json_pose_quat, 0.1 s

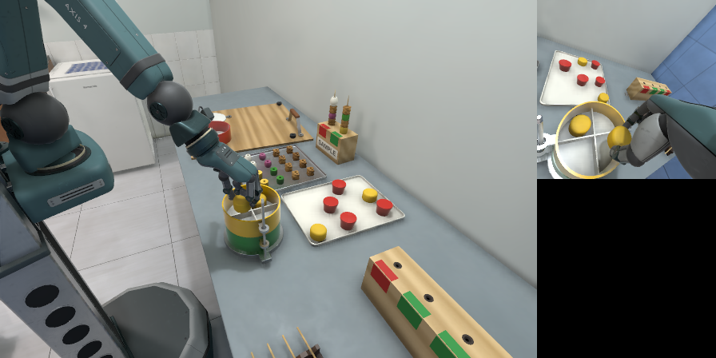R 309 -386 999, 8 8 -99, 38 -92 -4, 21, tips 16 22 124, 15 72 125, 6 44 69. Base. Camera 38 -767 1382, 55 60 -58, 73 -69 -2
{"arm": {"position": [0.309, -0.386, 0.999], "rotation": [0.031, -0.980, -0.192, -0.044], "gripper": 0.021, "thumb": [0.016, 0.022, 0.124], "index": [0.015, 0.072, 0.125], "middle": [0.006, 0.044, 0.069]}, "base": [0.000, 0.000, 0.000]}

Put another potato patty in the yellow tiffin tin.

{"arm": {"position": [0.309, -0.386, 0.980], "gripper": 0.006, "thumb": [0.016, 0.025, 0.124], "index": [0.015, 0.068, 0.124]}}
